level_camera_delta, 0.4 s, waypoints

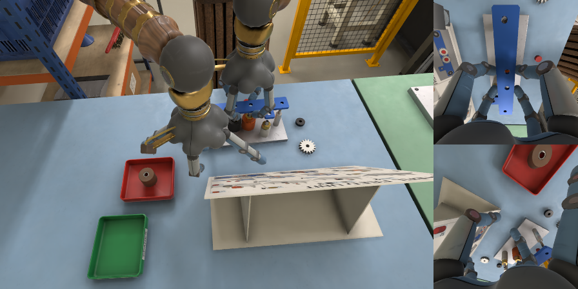R -53 520 288, -1 100 0, 16 0 99, 36, tips 0 -28 179, 146 0 158, 0 28 179, -146 0 157. L 63 512 440, 0 100 0, -78 0 63, 55, tips 0 38 179, 37 -1 178, 1 -37 178, -37 1 178. Base. Camera 630, -3 85 52, 100 3 0

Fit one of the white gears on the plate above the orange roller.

R500500500500500500501t500500500i499500500m500501500r501500500 L500504500500501500485t501490496i487509495m491513494r511491496 B500500500
